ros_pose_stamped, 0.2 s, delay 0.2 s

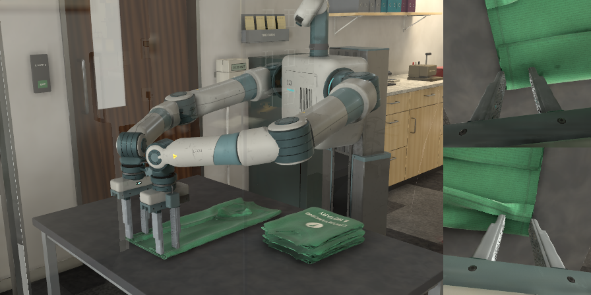R 734 69 26, 0 0 -100, 96 27 0, 42. L 690 206 24, -1 1 -100, -96 -28 0, 41. Base. Camera 1114 1440 610, -42 -88 -23, -90 44 -2
right_pose: {position: {x: 0.7341, y: 0.0686, z: 0.0262}, orientation: {x: -0.603, y: -0.798, z: -0.001, w: 0.002}}
right_gripper: {position: 0.0425}
left_pose: {position: {x: 0.6901, y: 0.2059, z: 0.0245}, orientation: {x: -0.799, y: 0.601, z: 0.005, w: 0.001}}
left_gripper: {position: 0.0414}
base: {forward: 0.0000, left: 0.0000, turn_left: 0.000}

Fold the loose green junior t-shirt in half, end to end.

right_pose: {position: {x: 0.7339, y: 0.0682, z: 0.0196}, orientation: {x: -0.603, y: -0.798, z: -0.001, w: 0.002}}
left_pose: {position: {x: 0.6900, y: 0.2058, z: 0.0177}, orientation: {x: -0.799, y: 0.601, z: 0.005, w: 0.001}}
